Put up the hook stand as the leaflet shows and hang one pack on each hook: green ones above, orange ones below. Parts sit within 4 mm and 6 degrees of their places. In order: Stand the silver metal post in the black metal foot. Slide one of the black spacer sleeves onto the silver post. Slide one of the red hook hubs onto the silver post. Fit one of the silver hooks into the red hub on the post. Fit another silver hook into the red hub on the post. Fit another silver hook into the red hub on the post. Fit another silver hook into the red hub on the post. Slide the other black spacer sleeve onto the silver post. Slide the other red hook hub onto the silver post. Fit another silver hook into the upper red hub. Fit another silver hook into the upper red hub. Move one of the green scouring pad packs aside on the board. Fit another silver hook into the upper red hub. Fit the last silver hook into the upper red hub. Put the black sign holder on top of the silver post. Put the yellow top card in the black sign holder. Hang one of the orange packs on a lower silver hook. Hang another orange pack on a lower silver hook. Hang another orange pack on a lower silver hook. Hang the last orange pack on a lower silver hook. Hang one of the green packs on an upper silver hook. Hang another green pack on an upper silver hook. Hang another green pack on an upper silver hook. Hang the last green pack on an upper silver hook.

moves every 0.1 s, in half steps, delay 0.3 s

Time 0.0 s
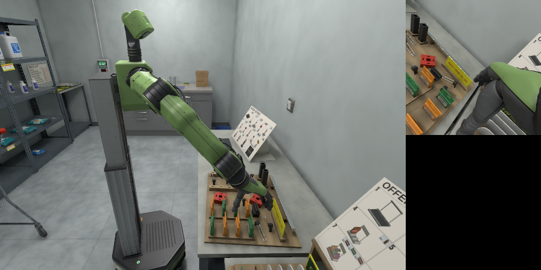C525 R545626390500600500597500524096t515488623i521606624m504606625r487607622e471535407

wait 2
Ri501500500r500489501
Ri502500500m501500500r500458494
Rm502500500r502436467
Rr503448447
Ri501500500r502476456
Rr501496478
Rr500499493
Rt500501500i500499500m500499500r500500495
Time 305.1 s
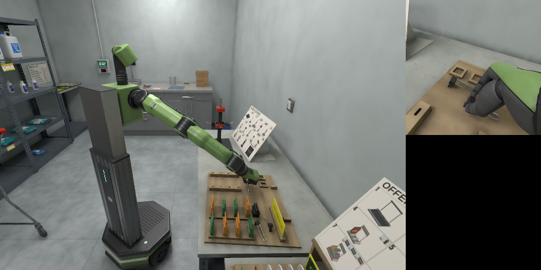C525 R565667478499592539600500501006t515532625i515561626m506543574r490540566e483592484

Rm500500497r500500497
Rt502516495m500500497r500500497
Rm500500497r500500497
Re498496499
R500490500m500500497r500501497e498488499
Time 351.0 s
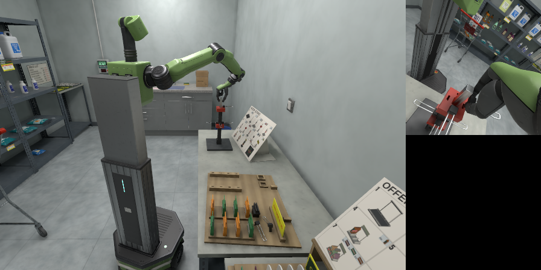C525 R535589611495600498400495502006t515532624i516560625m507545562r490543556e520510568

R494514500501502498500
R494512500
hold
hold
R498500499
hold
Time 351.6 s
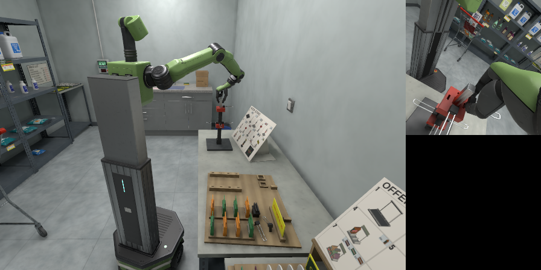C525 R535592611496600499400496502006t515532624i516560625m507545562r490543556e520510567

hold
hold
R500506500e500506500
R500512500e500514500
R499514502t502512497e500514500
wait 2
R498498499
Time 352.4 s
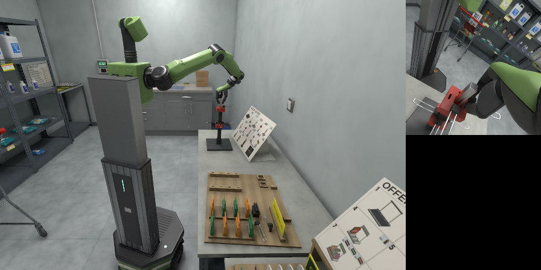C525 R535594611496600499400496502006t515532624i516560625m507545562r490543556e520511567

hold
hold
R500502500
R500510500e500510500
R500518500e500518500
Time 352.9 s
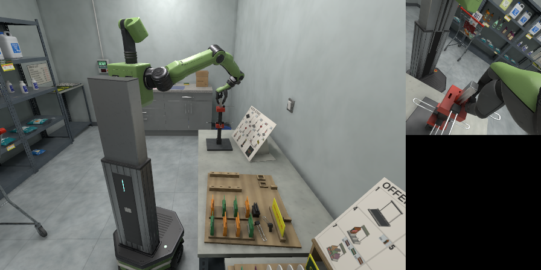C525 R534594611496600499400496502006t516532624i516560625m507545562r490543556e520512567

R500518500e500520500
hold
hold
hold
hold
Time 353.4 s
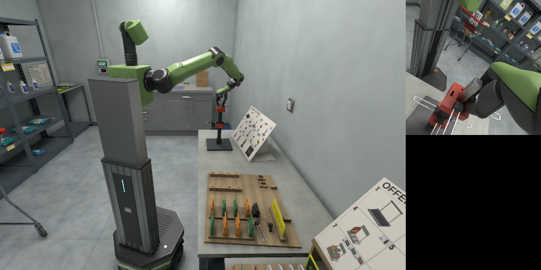C525 R535597611496600499400496502006t516532624i516560625m507545562r490543556e520515567

Rt500509498i501490497
Rt500503499i500497499
Rt500499500i500501500
Rt501498500i500502500
Rt501497500i500503500
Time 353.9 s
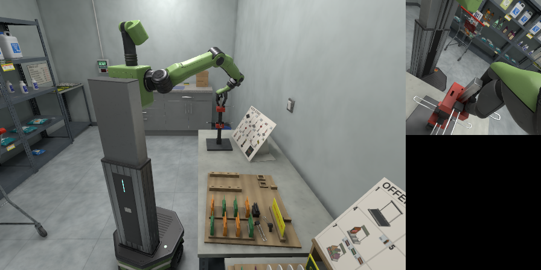C525 R535597611496600499400496502006t516532625i516560625m507545562r490543556e520515567

Rt500496500i500504500m500500501
Rt499493500i499508500m500500502r500498505
Rt499495500m499498507r500499505
Rm499500506r500499505
Rm499500506r500499506
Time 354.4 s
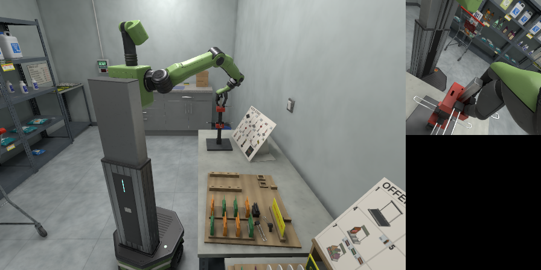C525 R535597611496600499400496502013t516527625i515564625m507545563r490543556e520515567

Rm500500502
Rm500500502r500499504
R498498499m500500502
R500488500
R502478501499500502500m500500502
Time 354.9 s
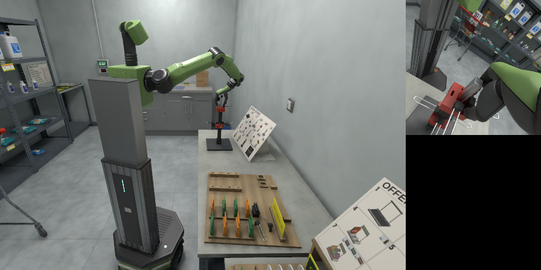C525 R535597611496600499400496502019t515523625i515571625m506544570r490540565e520515567

R502466501500500503500m500500502
R502458501500500503500m500500502
R503452500500500503500m500500502
R501454498
R500464500499500502500
